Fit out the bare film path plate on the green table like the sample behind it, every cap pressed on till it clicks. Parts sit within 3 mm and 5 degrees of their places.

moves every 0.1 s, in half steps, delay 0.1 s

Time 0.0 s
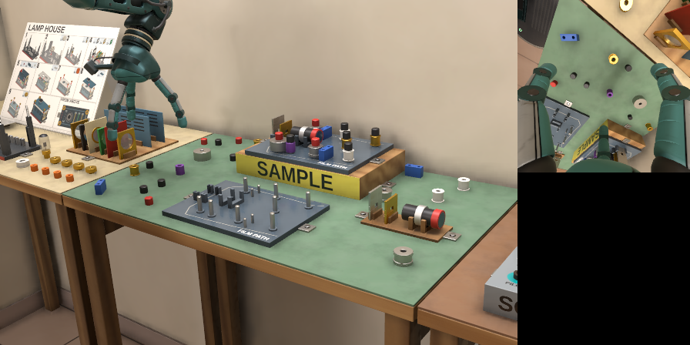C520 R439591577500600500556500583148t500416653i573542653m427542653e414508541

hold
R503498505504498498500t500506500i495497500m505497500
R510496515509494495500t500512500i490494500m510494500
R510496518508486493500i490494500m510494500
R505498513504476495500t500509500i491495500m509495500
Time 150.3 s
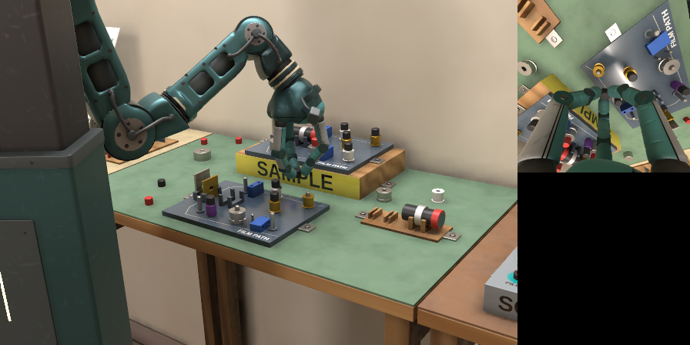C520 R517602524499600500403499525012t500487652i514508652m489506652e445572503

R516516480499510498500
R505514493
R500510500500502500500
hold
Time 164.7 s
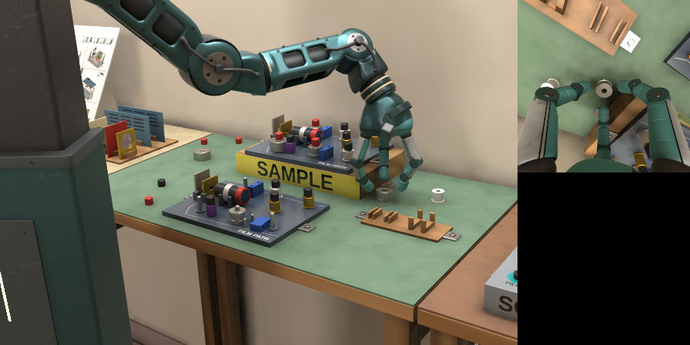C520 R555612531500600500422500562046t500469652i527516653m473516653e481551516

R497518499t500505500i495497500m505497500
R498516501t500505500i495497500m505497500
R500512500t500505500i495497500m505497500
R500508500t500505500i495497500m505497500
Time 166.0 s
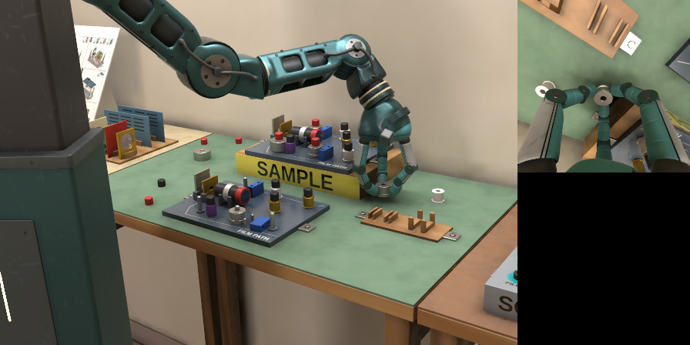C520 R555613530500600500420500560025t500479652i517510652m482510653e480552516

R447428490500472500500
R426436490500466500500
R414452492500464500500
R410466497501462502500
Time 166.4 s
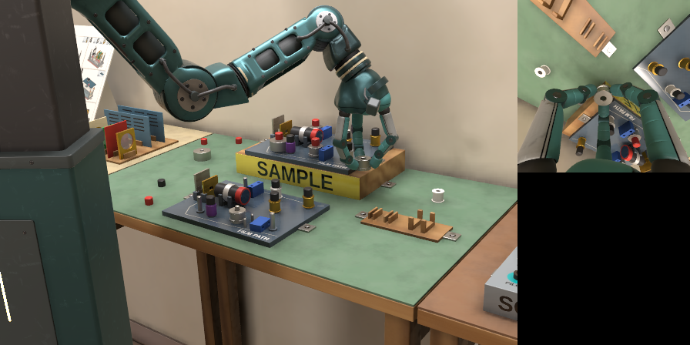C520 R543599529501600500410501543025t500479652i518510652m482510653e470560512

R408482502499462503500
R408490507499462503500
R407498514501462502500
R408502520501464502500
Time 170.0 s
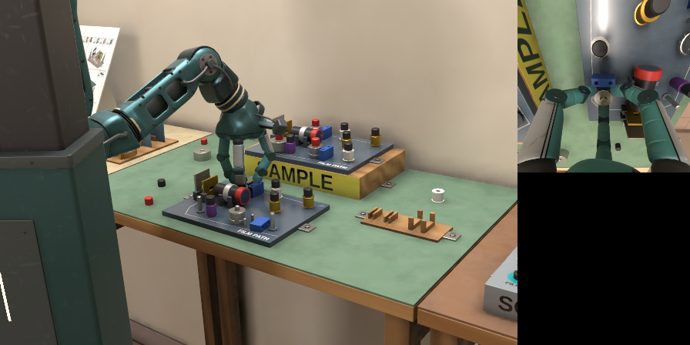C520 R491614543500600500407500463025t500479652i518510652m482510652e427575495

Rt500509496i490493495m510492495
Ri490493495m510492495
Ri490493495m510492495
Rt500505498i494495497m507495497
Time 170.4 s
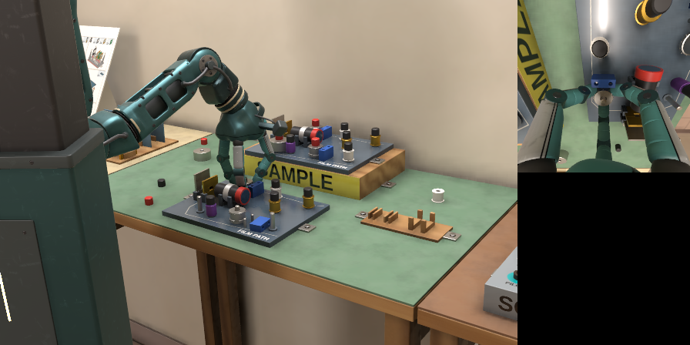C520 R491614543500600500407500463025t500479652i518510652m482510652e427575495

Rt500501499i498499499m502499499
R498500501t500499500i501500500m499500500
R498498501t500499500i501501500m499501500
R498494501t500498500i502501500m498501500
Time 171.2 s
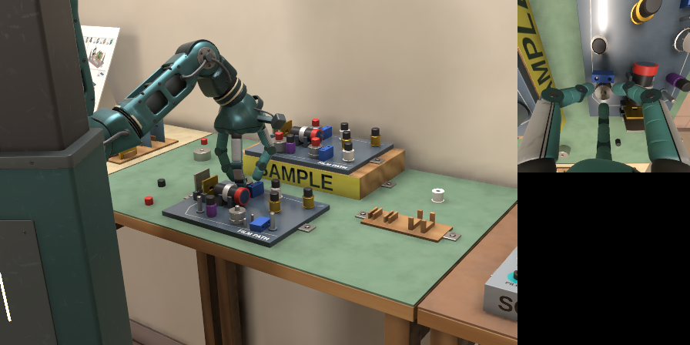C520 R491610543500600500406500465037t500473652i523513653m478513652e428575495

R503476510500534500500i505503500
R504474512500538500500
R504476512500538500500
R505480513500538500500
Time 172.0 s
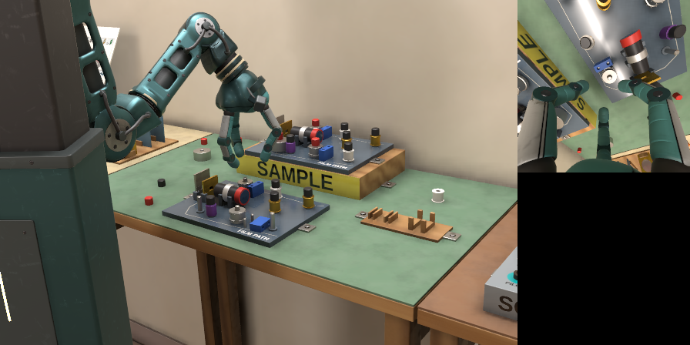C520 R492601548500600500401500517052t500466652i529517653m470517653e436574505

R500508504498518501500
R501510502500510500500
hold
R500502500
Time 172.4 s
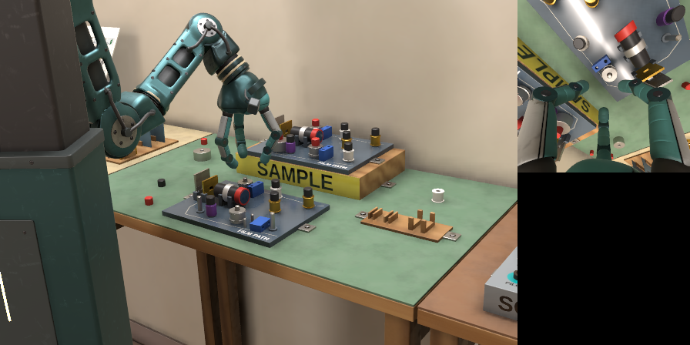C520 R493603549500600500404500529052t500466652i529517653m470517653e438573508

hold
hold
B498500497
B489500486
B474501468
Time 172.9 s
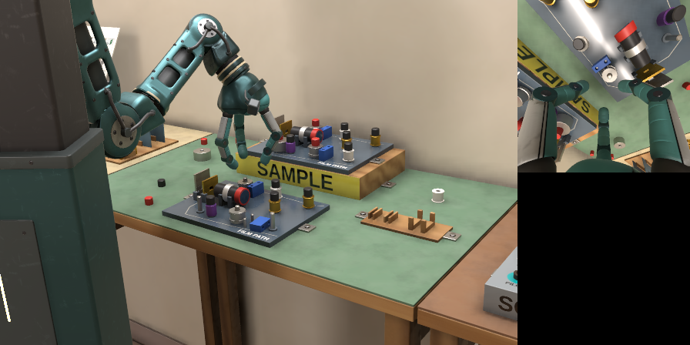C520 R493603548500600500404500529052t500466652i529517653m470517653e438573507

R501498493 B459502449
B450503437
R501496488 B448503435
B453503441
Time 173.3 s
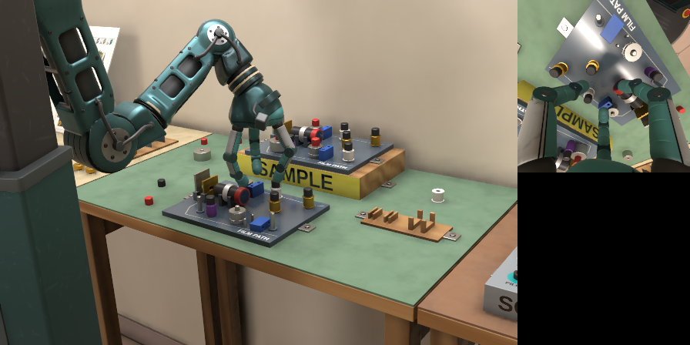C520 R499603520500600500409500542052t500466652i529517653m470517653e439573491

B465502456
R499502510 B481501476
hold
hold
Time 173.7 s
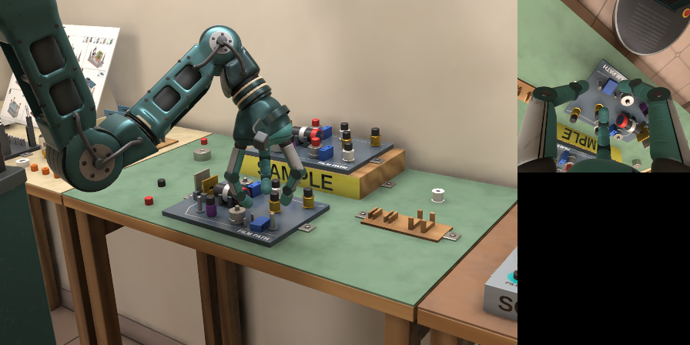C520 R501602499500600501414500552052t500466652i529517653m470517653e438573473

R501502506
hold
R498498496
hold
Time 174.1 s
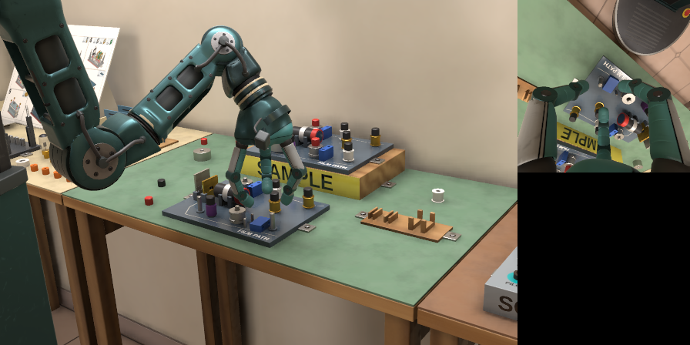C520 R501603500500600500414500551052t500466652i529517653m470517653e438573474

hold
hold
hold
R500504500
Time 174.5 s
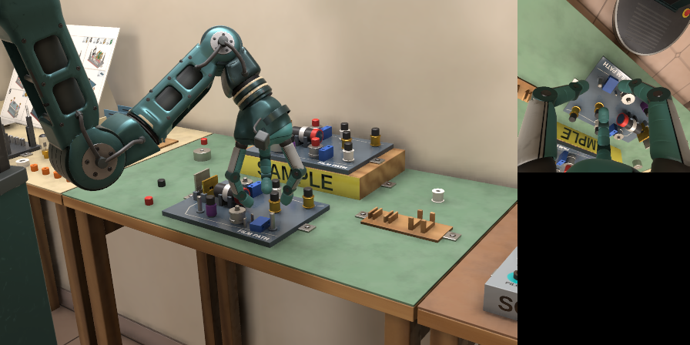C520 R501603500500600500414500551052t500466652i529517653m470517653e438573474

R498518501
R498532501
R499530503
R500520500500502500500
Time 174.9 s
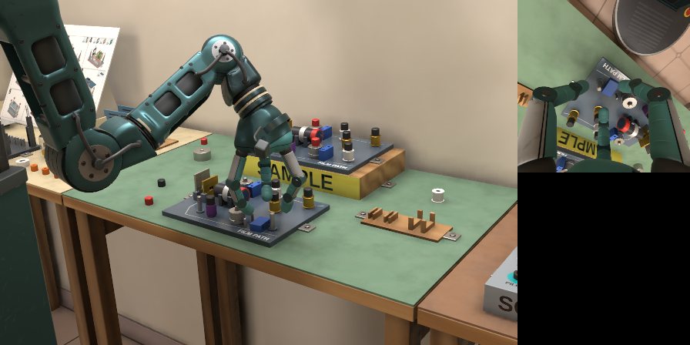C520 R501607500500600500414500551052t500466652i529517653m470517653e437573473

R500510500
hold
hold
R500500500
hold
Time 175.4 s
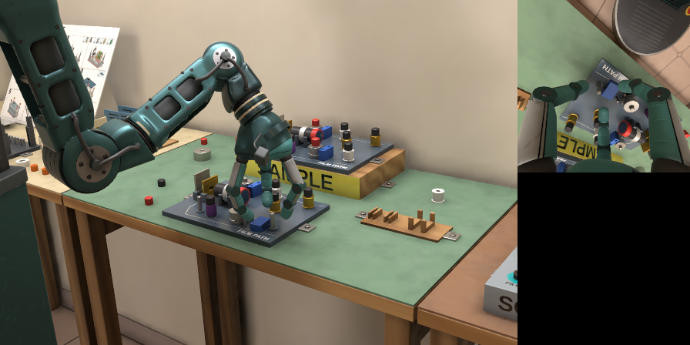C520 R501609500500600500415500552052t500466652i529517653m470517653e436574473

hold
R500508500
R499514498500498500500
R497520499
R497522499
R500520500
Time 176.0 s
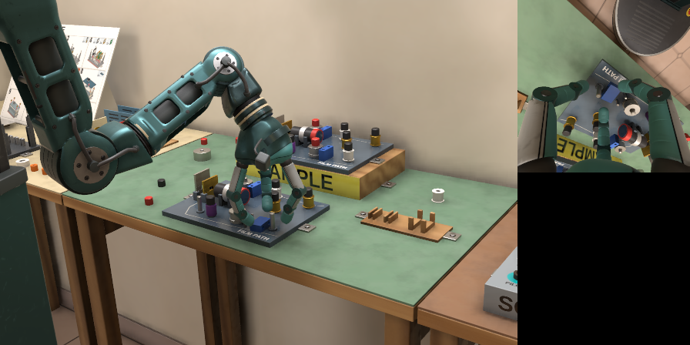C520 R501612500500600500414500551052t500466652i529517653m470517653e435574472

R500514500
R500508500
hold
hold
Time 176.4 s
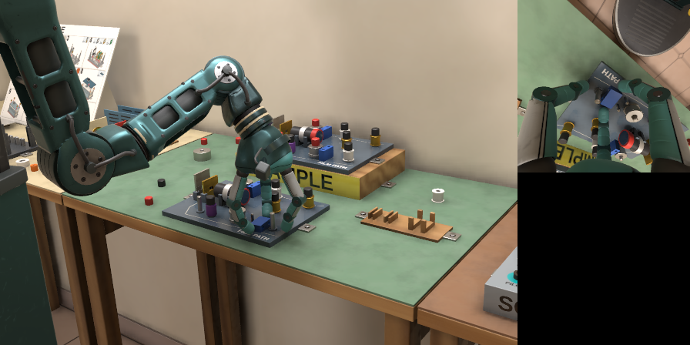C520 R501615500500600500414500551052t500466652i529517653m470517653e434574471

hold
Ri497498500m503498500
hold
Ri497498500
Ri496498500m503498500
Ri496498500m504498500
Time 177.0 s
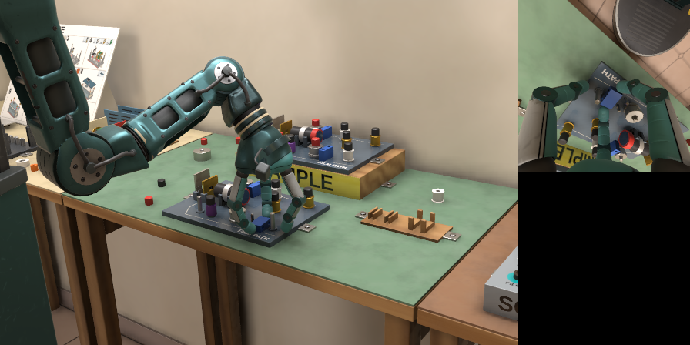C520 R501615500500600500414500551049t500466652i527516653m472516652e434574471

Ri496498500
Rm504498500
Ri496498500m504498500
Ri495497499
Rm504497499
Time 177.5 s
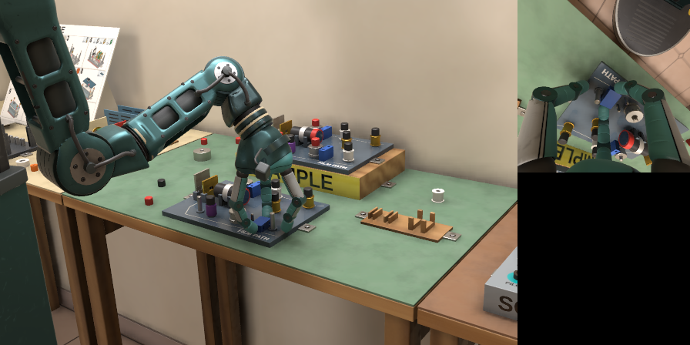C520 R501615500500600500414500551043t500466652i524514653m476514653e434574471

Ri494497498m505497499
Rm506496498
R500498500
R500486500
R502468499498500496500
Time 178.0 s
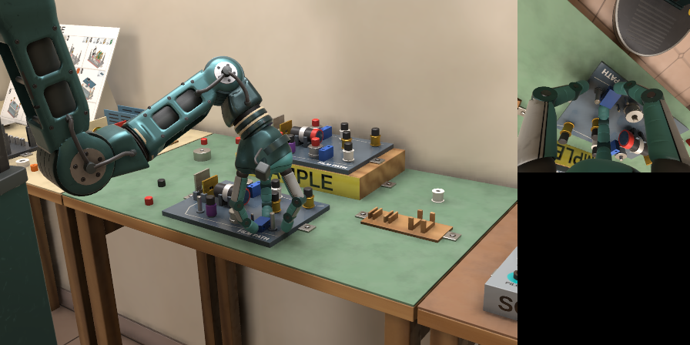C520 R501615500500600500414500551043t500466652i523513653m476514653e434574471

R505448493493498488500
R511436487488498477500
R516444480484498470500
R522458474483498468500
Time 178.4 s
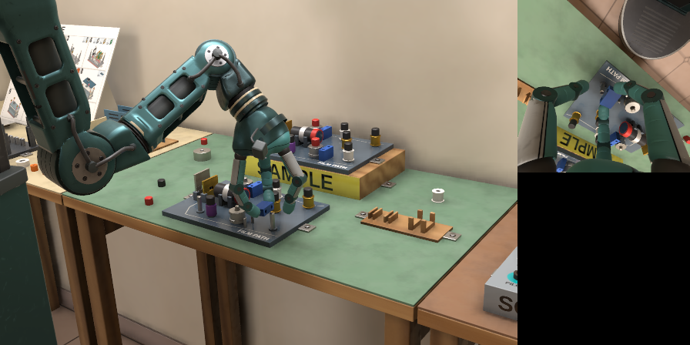C520 R502605499509600496414510550043t500466652i523513653m476514653e434574472

R529476469482496467500
R530490468482496467500
R532500467482496467500
R532506467483498464500
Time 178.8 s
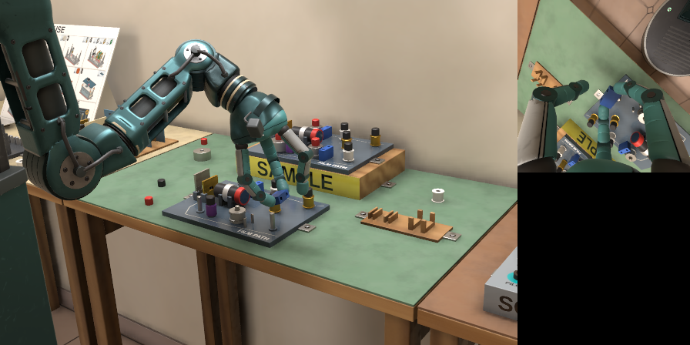C520 R509599492532593484419536546043t500466652i523513653m476514653e430575469

R531512465483498464500
R531518465481498465500
R533522464479498466500
R534528466482498467500
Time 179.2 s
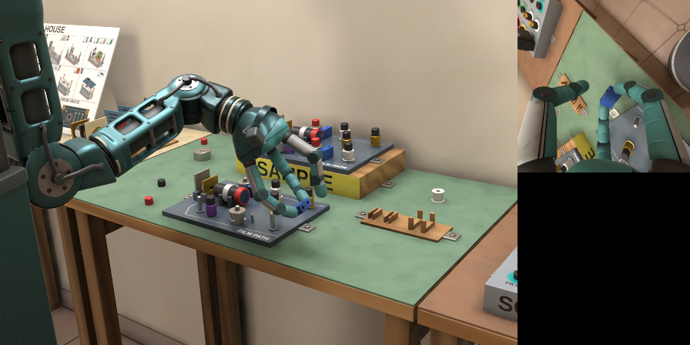C520 R516601485554580473430561538043t500466652i523513653m476514653e424575463

R532530467482498467500
R529534469482498467500
R523532476482498471500
R519530481486498474500
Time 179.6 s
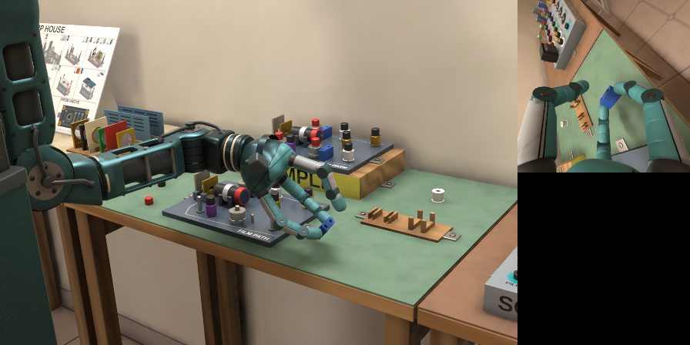C520 R523606477572560465447580528043t500466652i523513653m476514653e422575462

R513526486489498479500
R509524491490500482500
R505518497494500489500
R502514499
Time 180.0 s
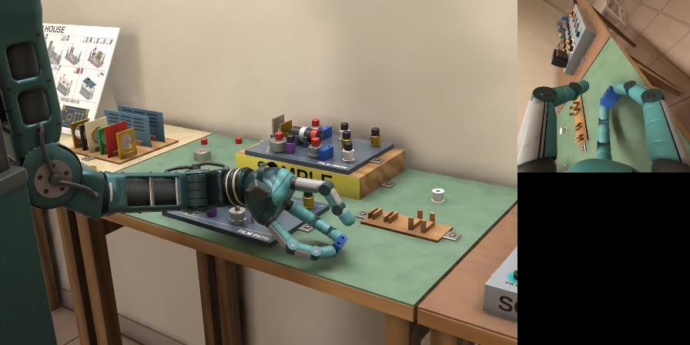C520 R527612474580544461460590519043t500466652i523513653m476514653e425575464

R500506500
R500502500500500500500
hold
hold
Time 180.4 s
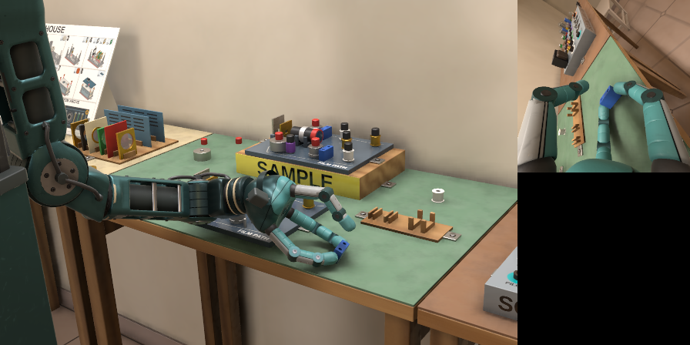C520 R527614474581542460462591518043t500466652i523513653m476514653e426575465

hold
R498504501
R498506501
R496506502
R496506502
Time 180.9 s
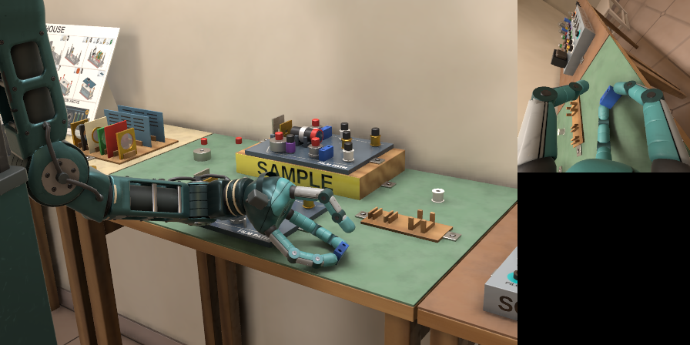C520 R527614474581542460462591518043t500466652i523513653m476514653e426575465

R495506503
R495506503
hold
hold
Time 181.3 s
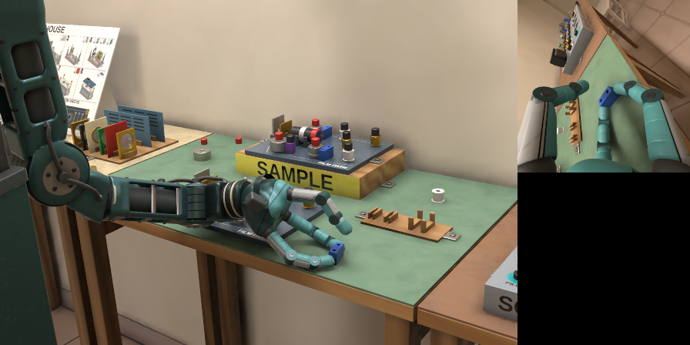C520 R526615475581542460462591518042t500466652i523513653m477514653e426575466

Ri499499499m504497499
hold
Rt500492501i503502500m496502500
Rt500491501m497502499
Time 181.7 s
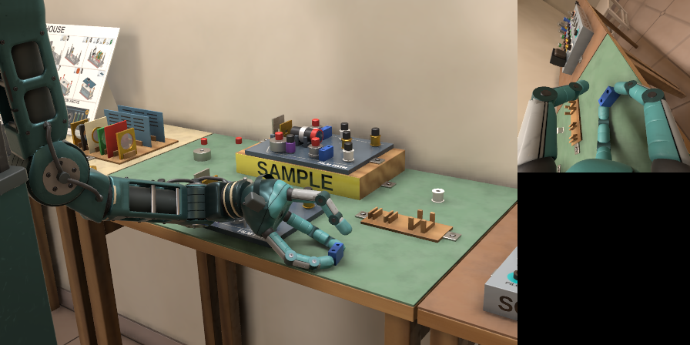C520 R526615475581542460462591518043t500465652i524514653m477513653e426575466

Rt500491501i503502499
Rt500492500i503502499m497502499
Rt500493500i504502500m495503501
Rt500493499i506503501m494503501
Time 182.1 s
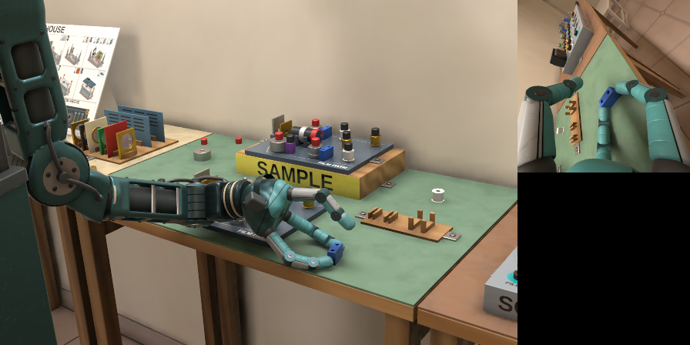C520 R526615475581542460462591518053t500454653i525515652m475514652e426575466

hold
hold
hold
hold
R501502497504500507500
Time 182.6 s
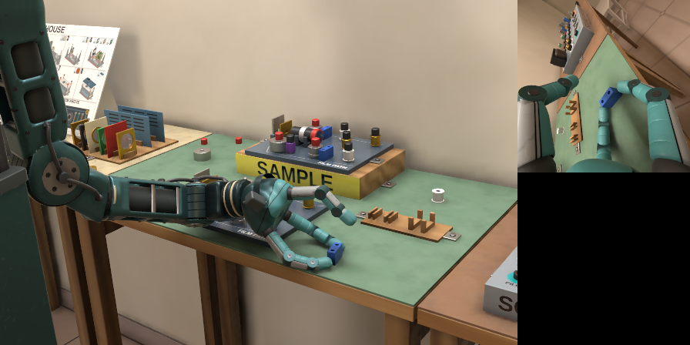C520 R526615475581542460462591518060t500449652i528516652m473516652e426575466

R503500496506500515500
R504498495510500522500
R505496497513500527500i499500501m502499501
R505494497514500531500i497498501m503498501
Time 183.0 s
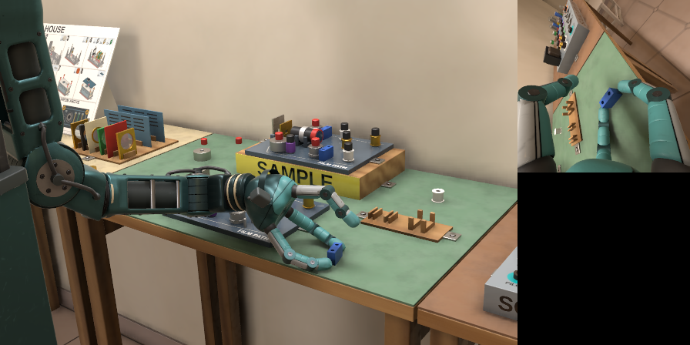C520 R526615474577551462454586522062t500449652i529517653m472516653e425575464

R507492496515500533500t500499500i497498501
R510492497517500532500i499499500m501500500
R508494498513500525500i501501499m498501499
R502498499507500512500
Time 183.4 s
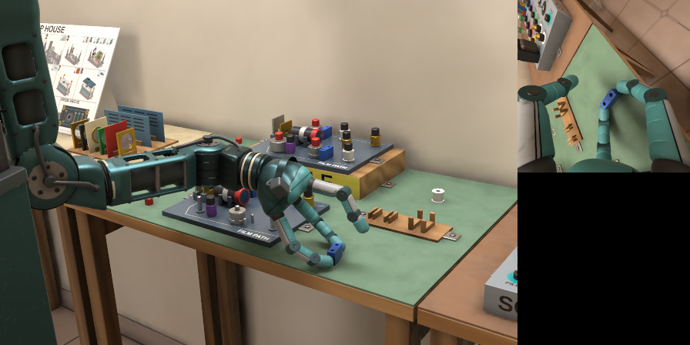C520 R527615474563572469435570531059t500448652i527515654m474515653e424575464

R500500500
hold
R500500500501500502500
R502500499505500509500
